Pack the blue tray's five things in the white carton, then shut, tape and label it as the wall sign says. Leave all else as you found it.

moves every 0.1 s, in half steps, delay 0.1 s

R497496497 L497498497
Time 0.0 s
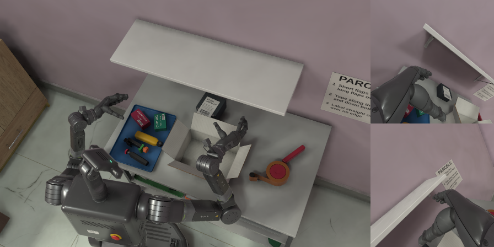C560 R503876460497525597599488506096t515488623i521606624m504606625r487607622l472604602e495940386 L380901503596527492491503400096t515512623i521394624m504394625r487393622l472396602e310958451

B498496497
B493484488
B486469477
B481457468
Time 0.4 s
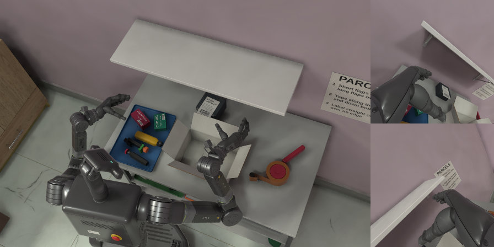C560 R509875453500525597599487503096t515488623i521606624m504606625r487607622l472604602e501940378 L388901500596526489488502401096t515512623i521394624m504394625r487393622l472396602e318958449

B477450463
B476448462
R496498502 B479454466
R492496503 B484464473
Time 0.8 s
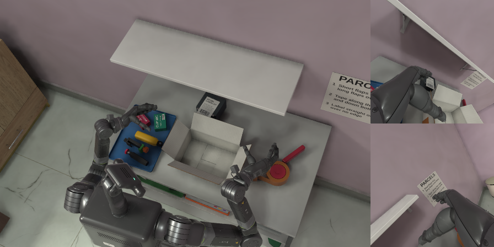C560 R537876421510524596599488493096t515488623i521606624m504606625r487607622l472604602e518940351 L422900481594527479477503403096t515512623i521394624m504394625r487393622l472396602e344958440

B490478483
hold
hold
L495500506
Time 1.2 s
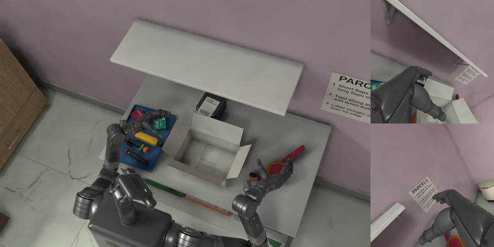C560 R542875414513525596599488490096t515488623i521606624m504606625r487607622l472604602e523940343 L428901477593527476475503403096t515512623i521394624m504394625r487393622l472396602e350958437

hold
hold
hold
hold
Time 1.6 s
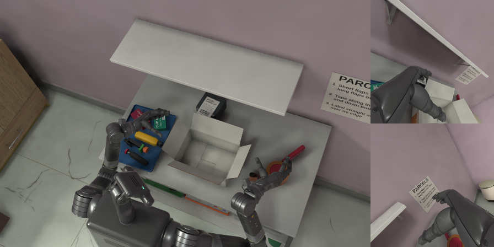C560 R542876414513525596599488490096t515488623i521606624m504606625r487607622l472604602e522940343 L429901477593527476475503403096t515512623i521394624m504394625r487393622l472396602e351958437

hold
hold
L500496497
L504492493506504503500
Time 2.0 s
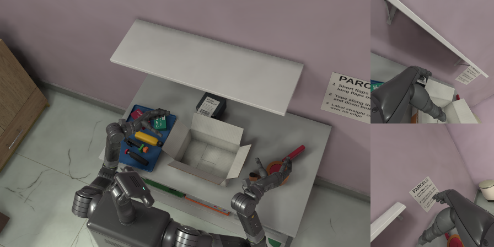C560 R542876414513525596599488490096t515488623i521606624m504606625r487607622l472604602e523940343 L429901477593527476475502403096t515512623i521394624m504394625r487393622l472396602e351958437

R499498499 L511488485511508505500e493486516
L516482480522512509500e484476526
L523478472527514512500e480466536
L529478467533518517500e476456543
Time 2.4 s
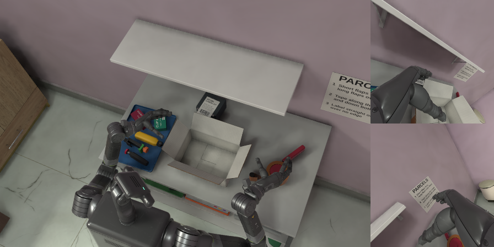C560 R542876414513525596599488490096t515488623i521606624m504606625r487607622l472604602e522940343 L432898474590535474468512406096t515512623i521394624m504394625r487393622l472396602e349954442

L531482461539522520500e472446548
L531486458543526524500e466436551
L528496458548526528500e459426552
L521504463548526531500e454414552
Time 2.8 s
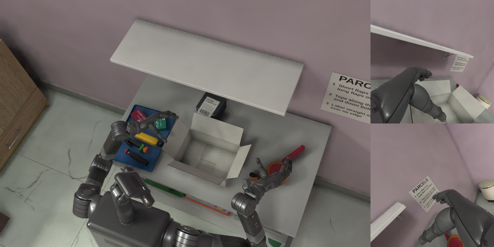C560 R542876414513525596599488490096t515488623i521606624m504606625r487607622l472604602e522940343 L438897466579556473450530419096t515512623i521394624m504394625r487393622l472396602e343942451

L513514468551526534500e446408546
L501524479551524537500e442400539
L487532491548522539500e436394530
L472540507544520538500e430394519
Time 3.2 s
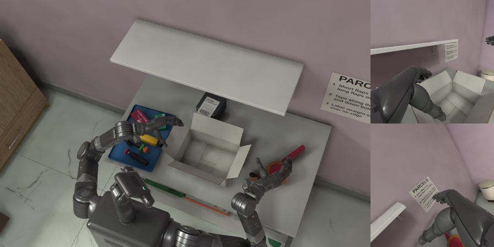C560 R542876414513525596599488490096t515488623i521606624m504606625r487607622l472604602e522940343 L439902462559580484430540440096t515512623i521394624m504394625r487393622l472396602e332924459

L457542523541516538500e424394508
L443542537537512537500e422396495
L428536548532508536500e422402484
L415532552527504533500e421410473
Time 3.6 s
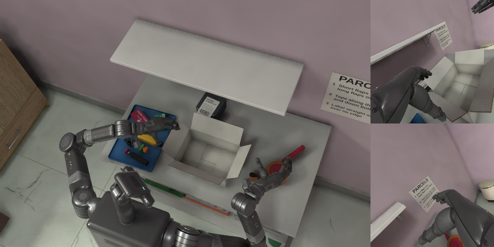C560 R542876414513525596599488490096t515488623i521606624m504606625r487607622l472604602e522940343 L429911469536593502416533457096t515512623i521394624m504394625r487393622l472396602e317904459

L407528555521500528500e422422463
L401524556516498524500e422432454
L397520554515496519500e425448449
L398516550510494515500e432458447
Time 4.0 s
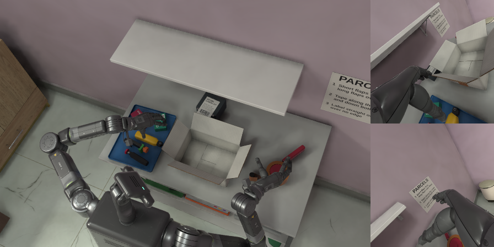C560 R542876414513525596599488490096t515488623i521606624m504606625r487607622l472604602e522940343 L410917480521597514412525460096t515512623i521394624m504394625r487393622l472396602e303891451

L402512543509492511500e440468447
L409508536506492505500e447476448
L419508528504494504500e450486451
L427508522503494503500e458494458
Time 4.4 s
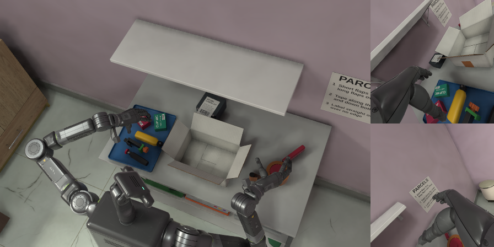C560 R542876414513525596599488490096t515488623i521606624m504606625r487607622l472604602e522940343 L393919488515597519413522456096t515512623i521394624m504394625r487393622l472396602e291886441

L440508518503494500500e466502463
L452506513e472504468
L464504510501496499500e478504477
L473502505e485502483
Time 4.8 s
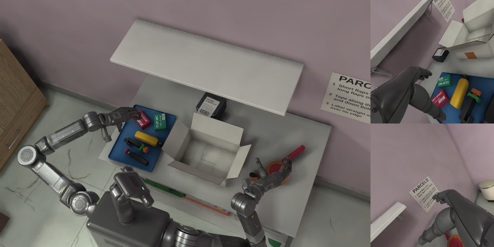C560 R542875414513525596599488490096t515488623i521606624m504606625r487607622l472604602e522940343 L383920491515597521414523454096t515512623i521394624m504394625r487393622l472396602e286887435

L484502502500498500500e491502492
Le497500497
hold
hold
hold
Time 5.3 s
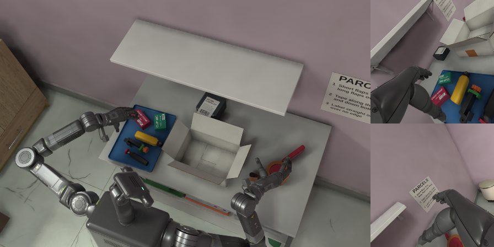C560 R542876414513525596599488490096t515488623i521606624m504606625r487607622l472604602e522940343 L381921492514597521415523453096t515512623i521394624m504394625r487393622l472396602e285887433

hold
L500496497
hold
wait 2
R493474510501498484500t500504501i500497501m500496500r500496500l500497502 L508520527497496506500t500497501i500503501m500504500r500504500l500503502
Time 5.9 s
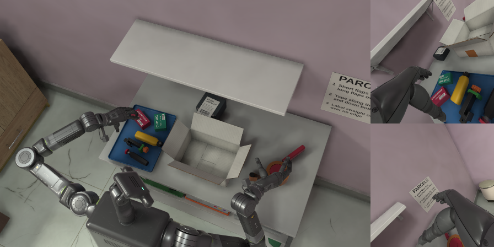C560 R542876414513525596599488490096t515488623i521606624m504606625r487607622l472604602e522940343 L381920492514597521415523453096t515512623i521394624m504394625r487393622l472396602e285887433

R488448522500496467500i500495501m500495500r500495500 L515544555498492511500t500491501i500509501m500509500r500510500l500507504
R487434532500496456500m500495500r500495500l500497502 L519562573495488517500t500488501i500511501m500512500r500512500l500509505e553482561
R491438533500496456500t500507500i500494500m500495500r500495500l500496502 L518564574495488517500t500494500i500505500m500505500r500505500l500505502e558482558
R490440529503496456500t500506500i500495500m500495500r500495500 L518562574496488516500t500496500i500504500m500505500r500505500l501504502e564484557
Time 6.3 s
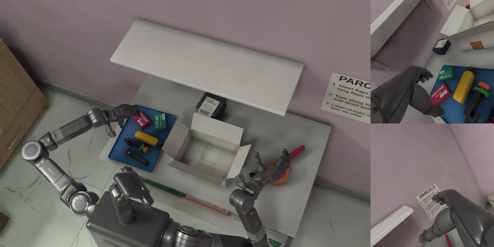C560 R540866419516522596593465492092t515493624i521600625m504601625r488601622l472600604e526935343 L384931503504598519416514447082t515501624i521405625m504404625r488404622l472404607e294884443

R488440524503498456500t500506500i500495500m500495500r500495500l500497501 L519560573496488516500t500497500i500502500m500502500
R484442523500500456500t500505500i500495500m500495500r500495500 L518562572496488516500t500488501i500506501m500504500
R485444522500500456500t500506500i500495500m500495500r500495500 L516558567496490516500t500498500i500501500m500501500
R484444520500500456500t500506500i500495500m500495500r500495500l500497502e515468495 L512544549499492513500t500492500i500504500m500503500
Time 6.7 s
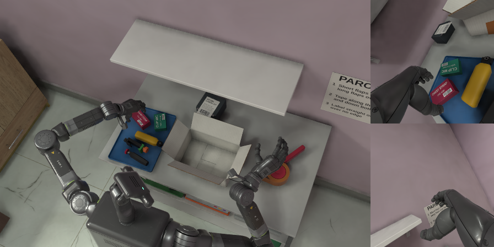C560 R538854424521516596579439493077t515501624i521592625m504594625r488594622l472597606e529929342 L387943517493599515419503441071t515494625i521409626m504407625r488407622l473406607e306883453

R482450519502500460500t500506500i500495500m500495500r500495500l501492504e514472497 L507524528t500505499i500499499m500501500
R488464510502502472500t500506500i500495500m500495500r500495500l501487503e510480498 L502508510500498503500
Rt500505500i500495500m500495500r500495500l500498501 Lm500499500
Rt500505500i500495500m500495500r500495500l500499500 Lt500502500
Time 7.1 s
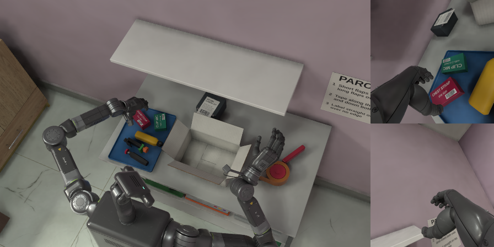C560 R536847427525512596566425492064t515508624i521586625m504588625r488588622l473587609e531925341 L388946521489598515420500439075t515498624i521408625m504408625r488407622l473406607e311884456

Rt500505500i500495500m500495500r500495500l500495500
R499498499t500505500i500495500m500495500r500495500l500493501
Rt500504500i500495500m500495500r500495500l500495500
Rt500504500i500495500m500495500r500495500l500496500
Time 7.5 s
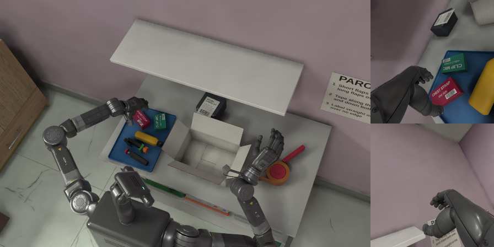C560 R536848427525511596566425492053t515514624i521580625m504582625r488582622l472583609e530925342 L388946521489598515420500439076t515499624i521408625m504408625r488407622l473406607e311884456

Rt500504500i500495500m500495500r500495500
Rt500504500i500495500m500495500r500495500l500496500
Rt500504500i500495500m500495500r500495500l500496500
Rt500503500i500495500m500495500r500495500l500496500
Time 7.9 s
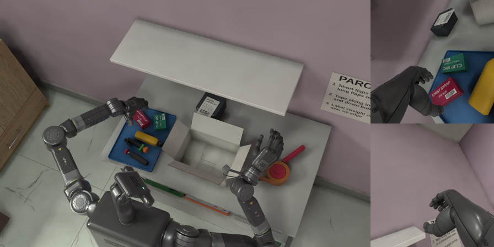C560 R536848427525511596566425492042t515518624i521574625m504576625r488576622l472578609e530925342 L388946521489598515420500439076t515499624i521408625m504408625r488407622l473406607e311884456

Rt500504500i500495500m500495500r500495500l500496500
Ri500495500m500495500r500495500l500496500
Rt500504500i500495500m500495500r500495500l500495500
Rt500504500i500495500m500495500r500495500l500495500
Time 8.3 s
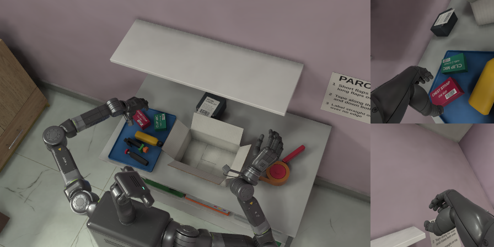C560 R536848427525511596566425492032t515522624i521568625m504570625r488569622l472573609e530925342 L388946521489598515420500439076t515499624i521408625m504408625r488407622l473406607e311884456

Rt500504500i500495500m500495500r500495500l500495500
Rt500504500i500495500m500495500r500495500l500495500
Rt500504500i500495500m500495500r500495500l500495500
Rt500504500i500495500m500495500r500495500l500495500
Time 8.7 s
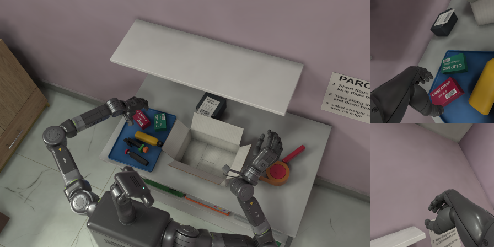C560 R536848427525511596566425492021t515526624i521562625m504563625r488563622l472567609e530925342 L388946521489598515420500439076t515499624i521408625m504408625r488407622l473406607e311884456

Rt500504500i500495500m500495500r500495500l500494500
Rt500505500i500495500m500495500r500495500l500494500
Rt500505500i500494500m500495500r500495500l500494500
Rt499505500i500494500m500495500r500495500l500494500
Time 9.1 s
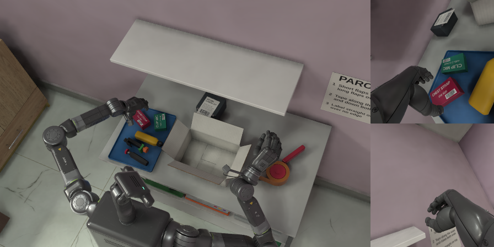C560 R536848427525511596566425492010t516532624i521556626m504557625r488557622l472559609e530925342 L388946521489598515420500439076t515499624i521408625m504408625r488407622l473406607e311884456

Rt499505500i500494500m500495500r500495500l501494500
Rt500505500m500495500r500495500
R496496499500500497500t500505500 L499502499t500496500i500504500m500503500r500503500l500502501
R492482503501502484500t500505500l500499500 L499522499t500494500i500506500m500505500r500505500l500504501
